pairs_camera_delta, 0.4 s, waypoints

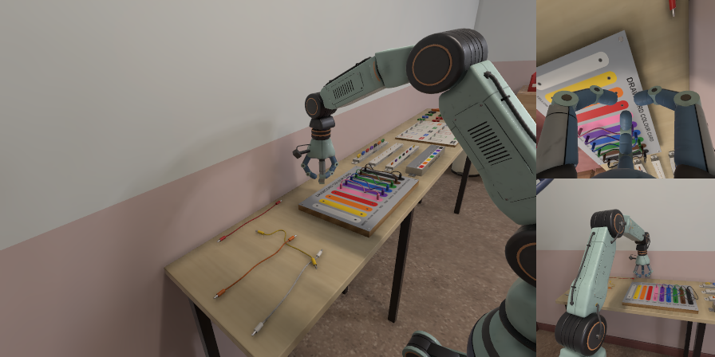R 176 4 916, 7 89 44, 7 -45 89, 26, tips 0 -21 133, 18 11 132, -18 11 133. Base. Camera 495, -9 -90 -42

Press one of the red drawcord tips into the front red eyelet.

position x=-123 y=+39 z=-59 rotation rx=+1.8 ry=-19.4 rz=-6.3 grip=-1 thumb thumb_x=+0 thumb_y=-1 thumb_z=+0 index index_x=+0 index_y=+0 index_z=+1 middle middle_x=-1 middle_y=+0 middle_z=+0 | base forward=+0 left=+0 turn_left=+0.0
